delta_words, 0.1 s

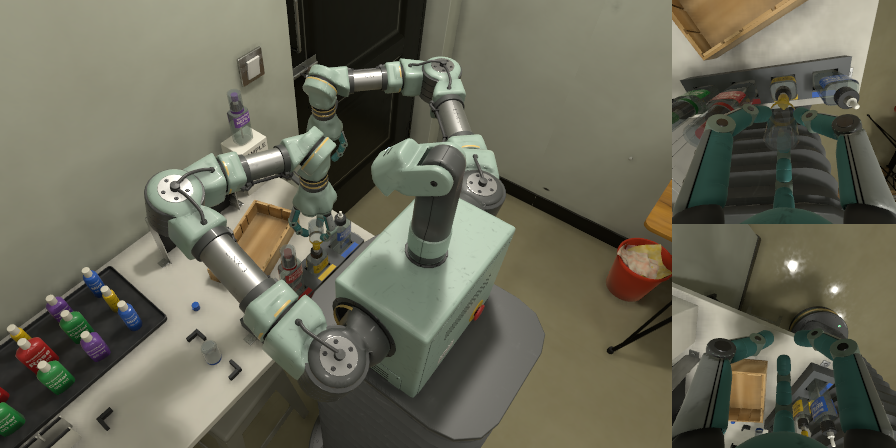R -43 927 1013, 0 100 0, 71 0 -70, 28, tips 0 -22 147, 19 11 146, -19 11 147. L -60 881 722, -1 100 -1, 30 2 95, 30, tips 0 21 146, 21 -13 146, -20 -12 146. Base. Camera 1958, -1 77 64, 100 2 0

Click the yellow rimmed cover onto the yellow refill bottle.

R left 1 close 1i500500500m499500500 L down 11 tipaway 0 close 15t500491496i487507494m513507494 B500500500
